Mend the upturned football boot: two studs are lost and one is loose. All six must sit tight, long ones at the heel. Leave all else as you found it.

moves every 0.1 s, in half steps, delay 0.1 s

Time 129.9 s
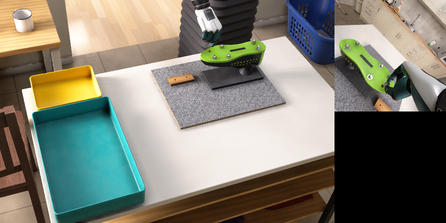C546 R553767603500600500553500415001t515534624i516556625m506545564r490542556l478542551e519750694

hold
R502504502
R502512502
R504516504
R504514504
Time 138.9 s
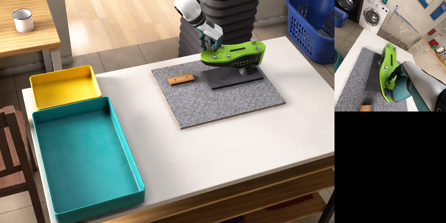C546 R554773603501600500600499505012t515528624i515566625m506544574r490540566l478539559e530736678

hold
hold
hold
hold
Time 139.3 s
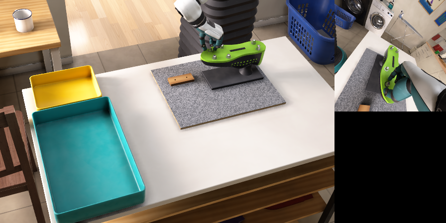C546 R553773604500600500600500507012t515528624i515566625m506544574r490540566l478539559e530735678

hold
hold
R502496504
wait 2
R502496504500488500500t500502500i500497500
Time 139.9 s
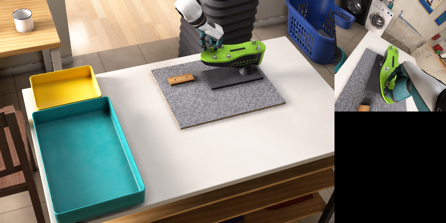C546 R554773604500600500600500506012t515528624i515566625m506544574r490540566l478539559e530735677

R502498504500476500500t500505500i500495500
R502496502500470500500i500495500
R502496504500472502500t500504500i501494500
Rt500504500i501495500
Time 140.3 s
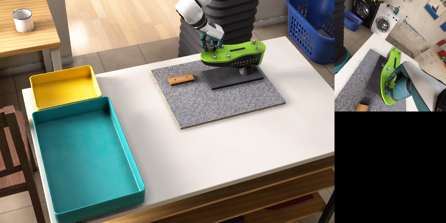C546 R554773604500600500598500522006t515532624i515561626m506544574r490540566l478539559e536730673

R501496506500498500500t500504500
R498496504500528500500t500502499i500497499
R498496504500556500500t501506498i501494498m500500498r500500499l501500499
R498496504500572500500t501507497i501493497m500500497r500500497l501500497
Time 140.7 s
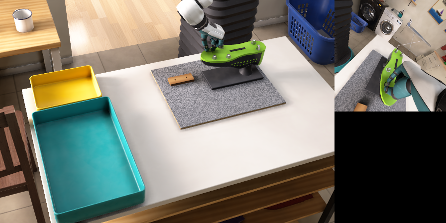C546 R554773604500600500599500515002t515533624i516558626m506544574r490540566l478539559e531735677

R500496504500586500500t501509498i501490497
R500496504500598500500t501509498i501489497m500500497r500500497
R502496504498606500500t502510497i502488496m500500497r500500497l500500498
R502496504498608500500t503512496i502487495m500500497l501500498
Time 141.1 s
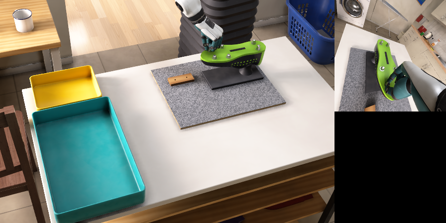C546 R554773604500600501589501455001t514535624i516558626m506544570r490540562l479539557e519746690

R502498504498610500500m500500497r500500497l501501498
R502498504500614500500m500500497r500501497l501501498
R502496504500618500500
R502496504500620500500m500500497r500501498l500500498
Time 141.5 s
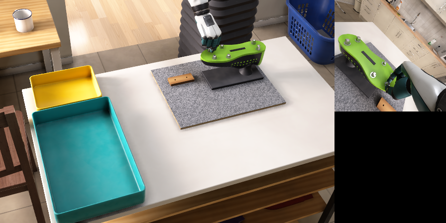C546 R553773604500600501533500406000t514535624i516557625m506544567r490541559l479540554e527756698

R502496504500620502500
R502496502500620502500
R502496504500620504500m500501498r500501498l500501499
R502496504500620504500
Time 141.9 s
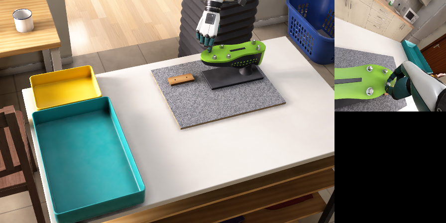C546 R553773604501600500453501412001t514535624i516557625m506544564r490541557l479540552e549758696

R502496504500620502500
R504496502500620502500
R504496504500598502500t502507498i501493498
R502494504502556502500t500501500i500499500
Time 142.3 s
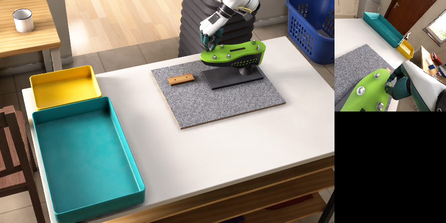C546 R553773604501600500404500473001t514535624i516557625m506545563r490542556l478541551e563747686

R502496502502508502500t501498500i500502500
R502496502500474500500t501496500i500503500
R502496504500444500500t501493500i499507499m500500502r500499502l500499502
R500496504500414500500i499507499m500498504r500499504
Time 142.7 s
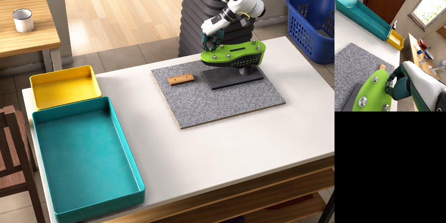C546 R554773604500600500403500476005t515532624i516560626m506545563r490542556l478541551e562749687

R500496504500392500500t500497500i499505500m500499508r500497504l500498505
R500496502500382500500m500499504r500499506l500499503
R500496502500380500500m500500502
R500496502498378498500i500499500m500500502l501500502
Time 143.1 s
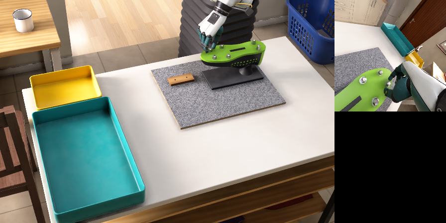C546 R554773604500600501445500417012t515528624i515567625m506544569r490540562l478539556e548759696

R502496502498380498500m500501503r500500502
R502496502500382498500m500501503r500500502
R502496502500386498500m500500502l500500502
R502494504500388498500m500500502
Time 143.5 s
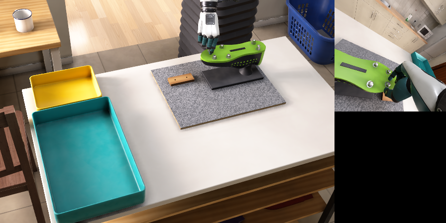C546 R554774604499600500524500403012t515528624i515566625m507544572r490540565l479539558e525756697

R502496504502392498500
R500494502502394498500m500500502l500500501
R500494500502396496500
R500494500502398498500
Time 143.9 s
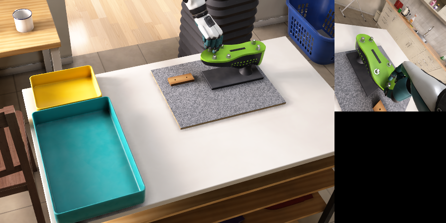C546 R554774604499600500583501445012t515528624i515566625m507544574r490540566l479539559e520746689

R502496502500402498500
R502494504500412498500t500508500i500495500
R502494504500436498500t500509500
R502494504500458500500t500504500i500495500
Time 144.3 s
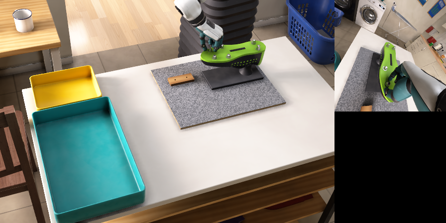C546 R554774604500600500600500506007t515531624i515564626m507544574r490540566l479539560e531735677

R501496506500468502500t501498500i501495500
R501494506500474500500t500501500i500499500
R502496504500486500500t501506499i501495499m500500499l500500499
R500496502500508502500t501512497i501491497m500500497r500500497l500500497
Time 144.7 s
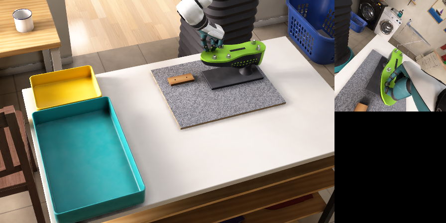C546 R554773604501600500596499527004t515533624i516559626m507544574r490540566l479539560e537729673

R500496502500538502500t501514496i502489496l501500497
R498496504498562500500m500500497r500500497
R498496504498576500500t501513496i502489496m500500497r500500497l501501498
R500496504500588500500m500500497l501500498
